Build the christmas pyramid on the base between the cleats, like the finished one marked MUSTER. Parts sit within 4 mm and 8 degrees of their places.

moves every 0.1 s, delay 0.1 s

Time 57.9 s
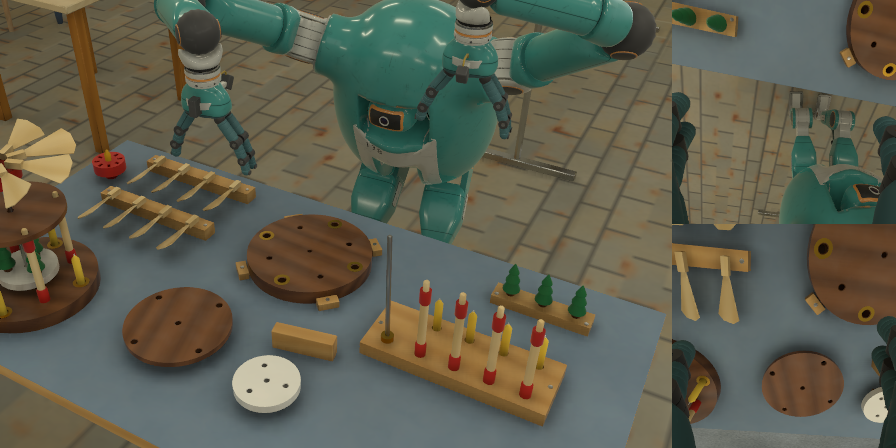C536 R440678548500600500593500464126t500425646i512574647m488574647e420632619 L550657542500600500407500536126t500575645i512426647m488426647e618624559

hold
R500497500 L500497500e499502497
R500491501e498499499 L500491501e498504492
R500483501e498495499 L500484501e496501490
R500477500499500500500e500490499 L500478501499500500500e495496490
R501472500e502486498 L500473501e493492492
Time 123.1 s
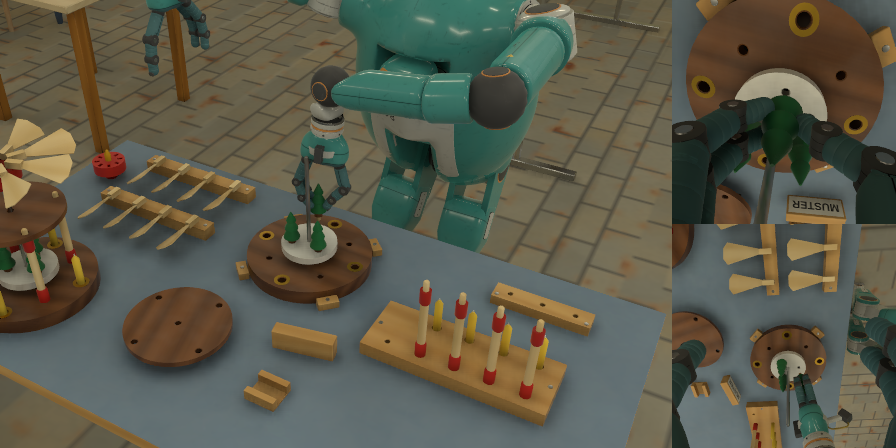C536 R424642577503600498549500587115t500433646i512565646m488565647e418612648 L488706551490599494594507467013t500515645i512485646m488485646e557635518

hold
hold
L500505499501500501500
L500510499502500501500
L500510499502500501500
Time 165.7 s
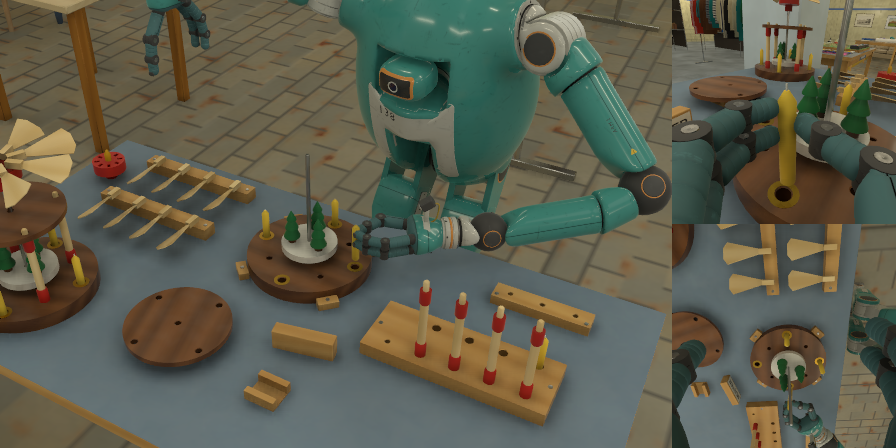C536 R424642577503600498549500587115t500433646i512565646m488565647e418612648 L507711531400500495495501600009t500515645i512489646m488490647e638695545

L498512502494500499500e497502500
L500510501e498499498
L500510500e498500498
L500511500e498501498
L500511500e497501498
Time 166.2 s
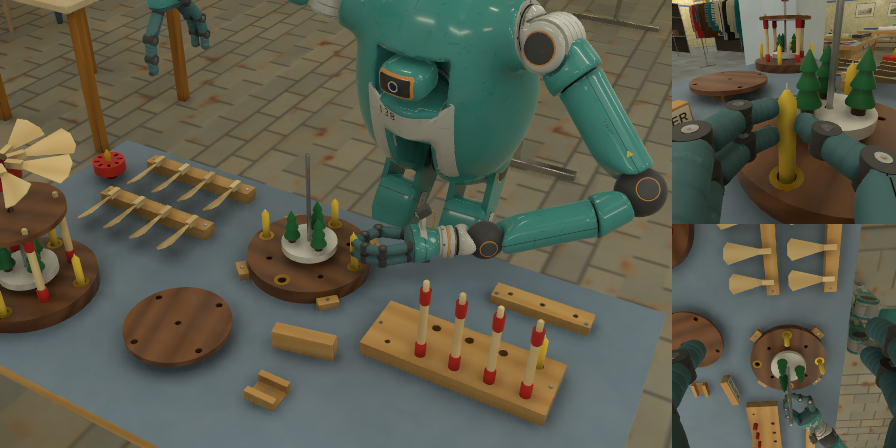C536 R424642577503600498549500587115t500433646i512565646m488565647e418612648 L506718532400501495495508600009t500515645i512489646m488490647e636696545

L500510500e497500499
Le498500499
L500502500
hold
hold
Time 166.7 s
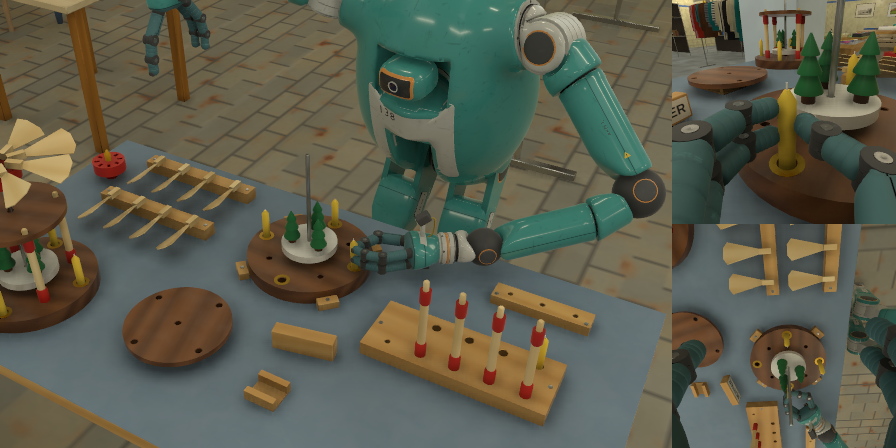C536 R424642577503600498549500587115t500433646i512565646m488565647e418612648 L506721532400501495495508600009t500515645i512489646m488490647e635696544

Lt500494498i500504499m500506498
Lt500498499i500501499m500502499
Lt500501500i500499500m500499500
Lt500502500i500498500m500498500
Lt500503500i500497500m500497500
Lt500504500i500496500m500496500
Lt500509500i500490500m500488500
Lt500506500
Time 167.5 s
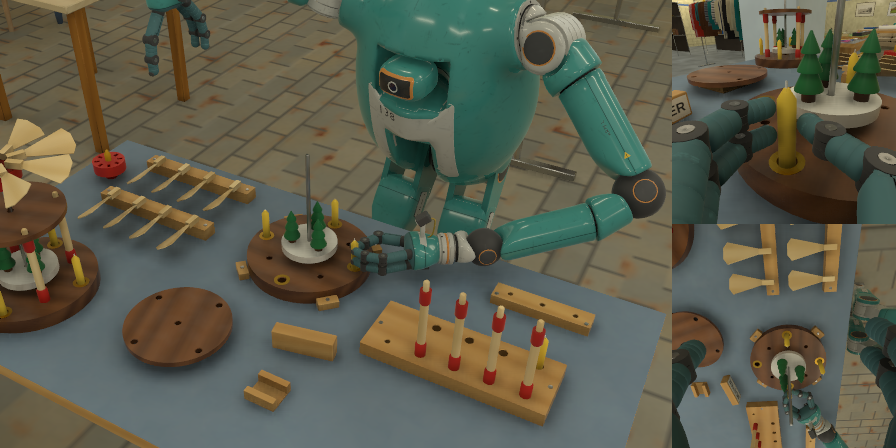C536 R424642577503600498549500587115t500433646i512565646m488565647e418612648 L506721532400501495496508600015t500519646i512485646m488487647e635696544

Li500493500
hold
L502500500
L512500501e510491499
L525499500500499499500e520483499
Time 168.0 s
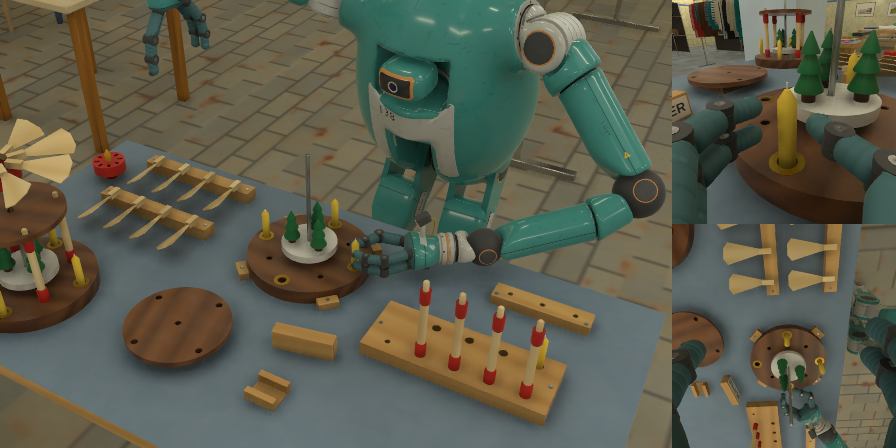C536 R424642577503600498549500587115t500433646i512565646m488565647e418612648 L507721532400501495496508600031t500525646i512477646m488476647e635696544

L534497495504498495500e529475501
L538493488508496489500t500497500i500503500m500503500
L536486477514492481500t500496499i500502500m500503499
L533483469520489474500t500498500i500502500m500502500
L533481466523488472500t500497499i500502499m500503499e518463495
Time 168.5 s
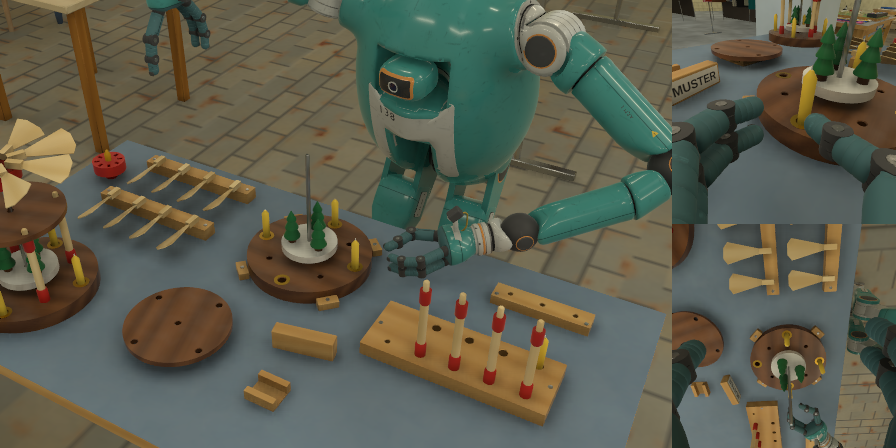C536 R424642577503600498549500587115t500433646i512565646m488565647e418612648 L524718526402519489488497599027t500523645i512478646m488478647e650682545

L533482465523486472500t500500501i500501500m500501500e508454483
L532482464522482472500e500452477
L530482464520480474500e493456477
L531483464520477475500
L531482464518473476500
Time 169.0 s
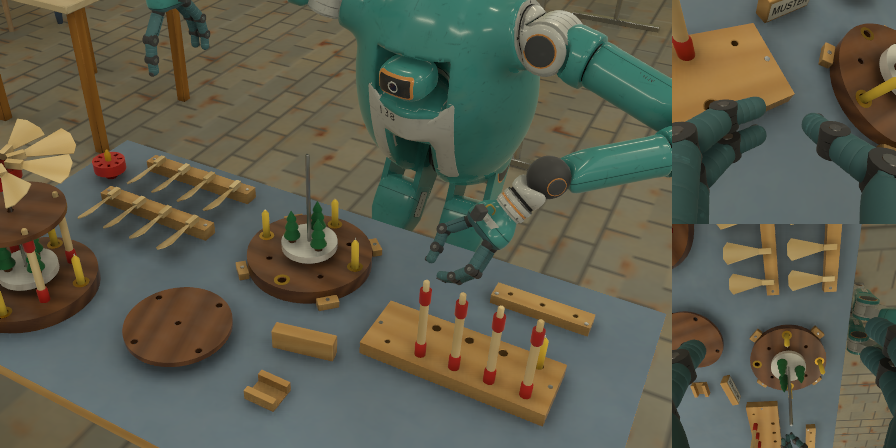C536 R424642577503600499549500587115t500433646i512565646m488565647e418612647 L542709506431570483451472583025t500522646i512479646m488480646e654659537

L531484465517471477500
L531484463516470478500
L532488463516468479500
L532492462515466480500
L532495461514465483500
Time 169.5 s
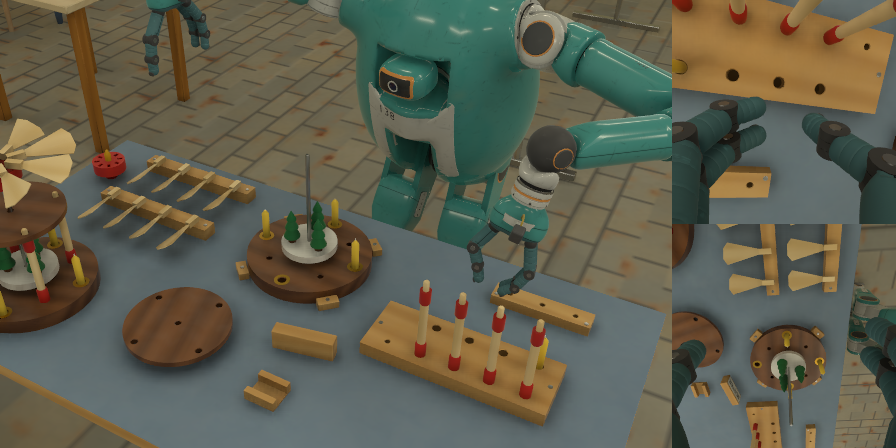C536 R424642577503600498549500587115t500433646i512565646m488565647e418611648 L561700486477596485407483533025t500522646i512479646m488479646e642650526

L531500463513466485500
L526511471510472488500
L518520479507480492500
L510522489503490495500
L504519496500497498500
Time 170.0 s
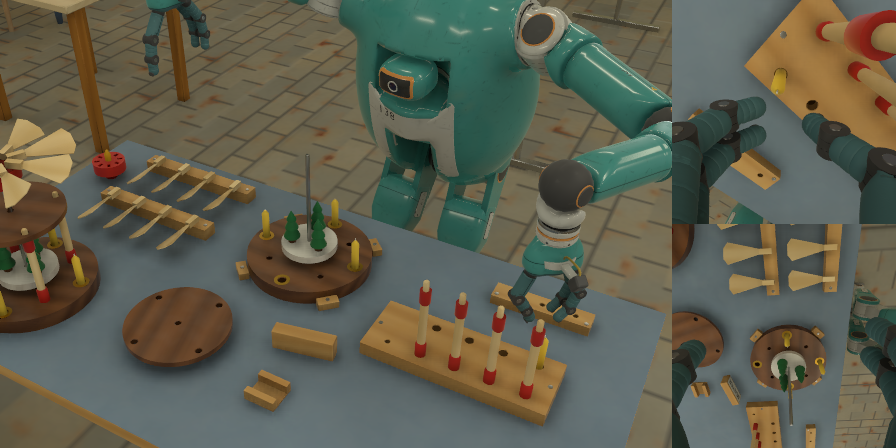C536 R424642577503600498549500587115t500433646i512565646m488565647e418611648 L576703469505600502403505476025t500522646i512479646m488479646e628652518

L501511499
L500504500
L499501500500500500500
hold
L500501500
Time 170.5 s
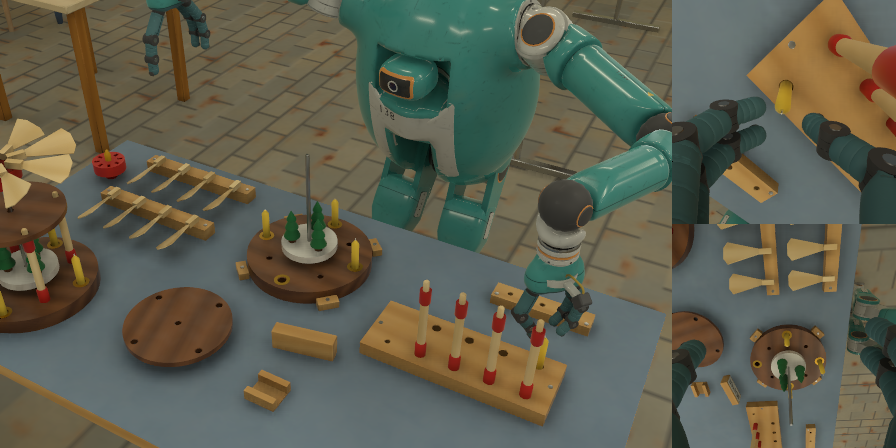C536 R424642577503600498549500587115t500433646i512565646m488565647e418611648 L577708468506600503404507473025t500522646i512479646m488479646e628654518

L500507500
L500514500499500499500
L499518500
L499518500
L500515500
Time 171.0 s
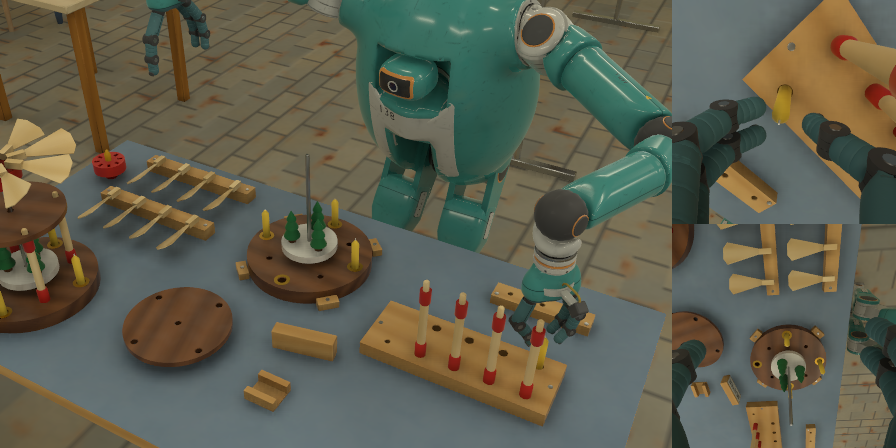C536 R424642577503600498549500587115t500433646i512565646m488565647e418611648 L577713468507600502404508473025t500522646i512479646m488479646e627656518

L500511500
L500506500
hold
hold
Lt500494499i500503500m500504500
Li500504500
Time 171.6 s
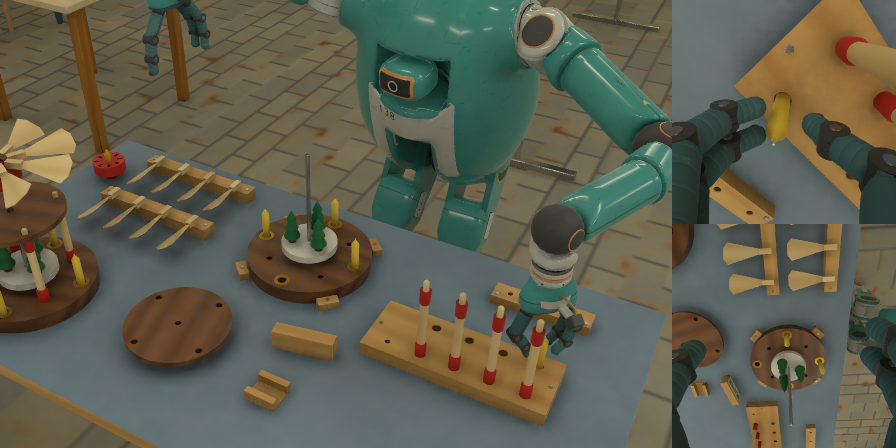C536 R424642577503600498549500587115t500433646i512565646m488565647e418611648 L577718468507600502404508473025t500522646i512479646m488479646e627659518

Lt500494499i500504500m500505500
Lt500495500i500504500m500505500
Lt500496500i500504500m500505500
Lt500496500i500504500m500505500
Li500504500m500504500
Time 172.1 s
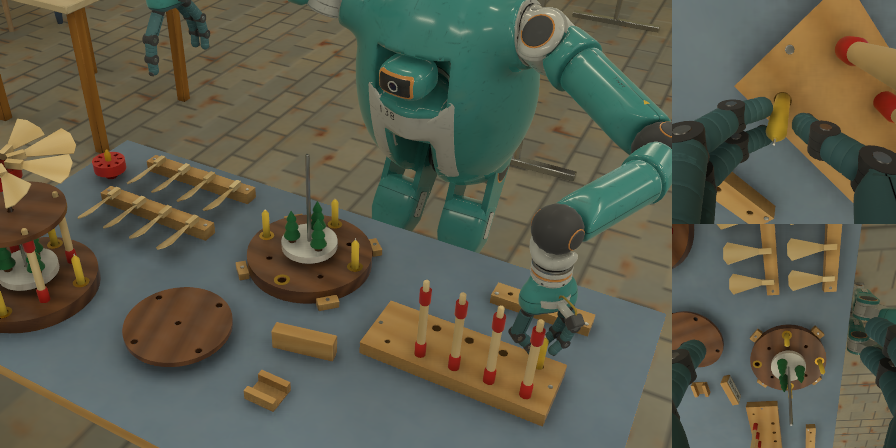C536 R424642577503600498549500587115t500433646i512565646m488565647e418611648 L577718468507600502404508473011t500514645i512484646m488486646e627658518

Li500504500
Lt500495498i500504499m500504499
Lt500487494i500509496m500509496
Lt500483491i500512494m500513494
Lt500486493i500510495m500511495
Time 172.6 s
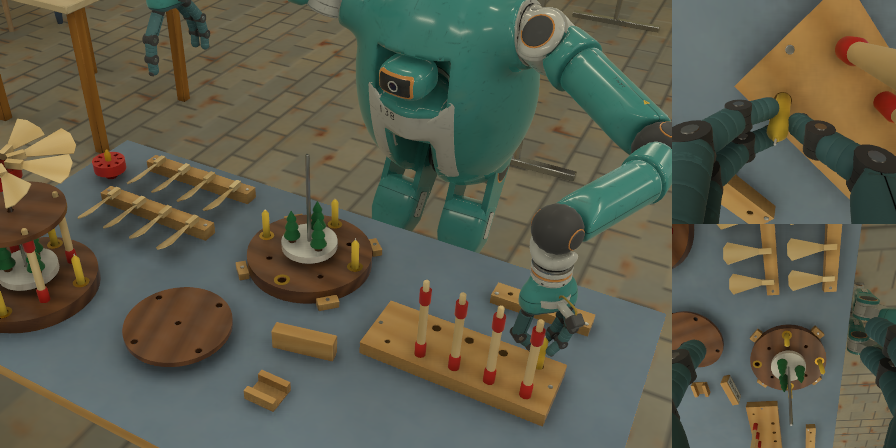C536 R424642577503600498549500587115t500433646i512565646m488565647e418611648 L577718468507600502404508473003t500510644i512489646m488490646e627658518

Lt500488494i500510496m500509496
Lt500489495m500507497
Lt500488495i500511496
L500498500
L500490500
L500482500t500489495i500511496
